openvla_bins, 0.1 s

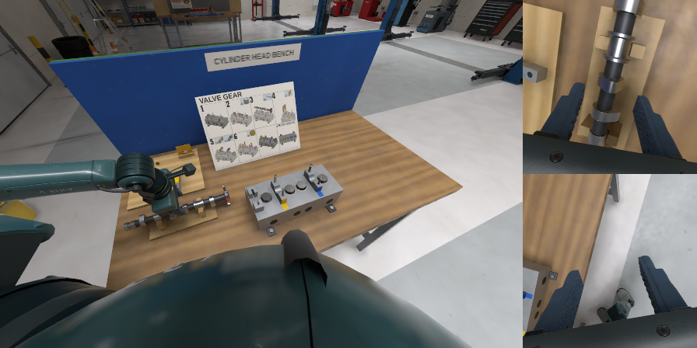R 472 -24 260, 20 44 88, 76 50 -42, 58. L -251 89 535, 0 45 89, 35 84 -42, 52. Base. Head 10 49. Camera 569, 0 -66 -75

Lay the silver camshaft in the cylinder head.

128 128 128 128 128 128 136 127 131 134 137 125 130 119 128 128 128 128 128
